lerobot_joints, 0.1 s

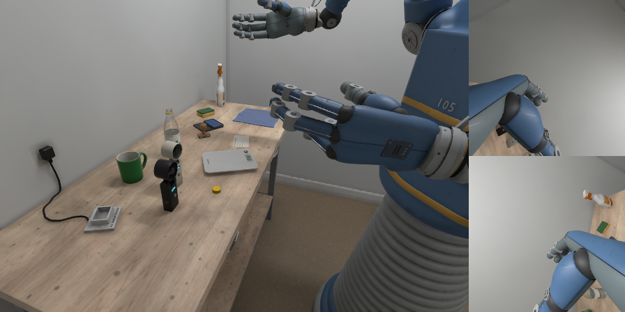R joints 155 -4 -41 144 -25 75 139, 608 -511 1467, 92 35 16, 38 -84 -38, 152, tips 26 -14 197, 37 163 199, 7 165 200, -22 165 194. L joints 126 42 16 141 -51 75 59, 566 109 1332, 32 -94 13, -95 -32 -1, 153, tips 26 16 197, 41 -162 200, 11 -165 200, -18 -65 107. Torso joints 426. Camera 798 616 1486, -11 -86 -50, -99 12 1
{"right_j1.pos": 155.0, "right_j2.pos": -4.3, "right_j3.pos": -40.8, "right_j4.pos": 144.4, "right_j5.pos": -24.8, "right_j6.pos": 75.3, "right_j7.pos": 138.7, "right_grip.pos": 99, "right_thumb_x.pos": 26.5, "right_thumb_y.pos": -14.3, "right_thumb_z.pos": 197.1, "right_index_x.pos": 37.0, "right_index_y.pos": 163.1, "right_index_z.pos": 199.3, "right_middle_x.pos": 7.0, "right_middle_y.pos": 165.0, "right_middle_z.pos": 199.6, "right_ring_x.pos": -22.0, "right_ring_y.pos": 165.3, "right_ring_z.pos": 193.8, "left_j1.pos": 126.3, "left_j2.pos": 41.6, "left_j3.pos": 16.2, "left_j4.pos": 141.2, "left_j5.pos": -51.4, "left_j6.pos": 74.9, "left_j7.pos": 59.3, "left_grip.pos": 100, "left_thumb_x.pos": 26.4, "left_thumb_y.pos": 15.7, "left_thumb_z.pos": 196.6, "left_index_x.pos": 41.3, "left_index_y.pos": -162.3, "left_index_z.pos": 200.0, "left_middle_x.pos": 10.9, "left_middle_y.pos": -164.8, "left_middle_z.pos": 199.5, "left_ring_x.pos": -18.4, "left_ring_y.pos": -64.8, "left_ring_z.pos": 106.9, "t1.pos": 426.3}

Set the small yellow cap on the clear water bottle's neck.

{"right_j1.pos": 151.6, "right_j2.pos": -1.6, "right_j3.pos": -41.3, "right_j4.pos": 141.5, "right_j5.pos": -25.7, "right_j6.pos": 77.0, "right_j7.pos": 137.1, "right_grip.pos": 83, "right_thumb_x.pos": 26.5, "right_thumb_y.pos": 1.7, "right_thumb_z.pos": 198.1, "right_index_x.pos": 37.0, "right_index_y.pos": 150.1, "right_index_z.pos": 199.3, "right_middle_x.pos": 7.0, "right_middle_y.pos": 153.0, "right_middle_z.pos": 199.6, "right_ring_x.pos": -22.0, "right_ring_y.pos": 153.3, "right_ring_z.pos": 193.8, "left_j1.pos": 123.5, "left_j2.pos": 35.0, "left_j3.pos": 21.7, "left_j4.pos": 141.0, "left_j5.pos": -40.3, "left_j6.pos": 77.2, "left_j7.pos": 54.1, "left_grip.pos": 84, "left_thumb_x.pos": 26.4, "left_thumb_y.pos": 1.7, "left_thumb_z.pos": 197.6, "left_index_x.pos": 41.5, "left_index_y.pos": -152.0, "left_index_z.pos": 199.6, "left_middle_x.pos": 10.9, "left_middle_y.pos": -152.8, "left_middle_z.pos": 199.5, "left_ring_x.pos": -18.0, "left_ring_y.pos": -64.3, "left_ring_z.pos": 107.2, "t1.pos": 426.3}
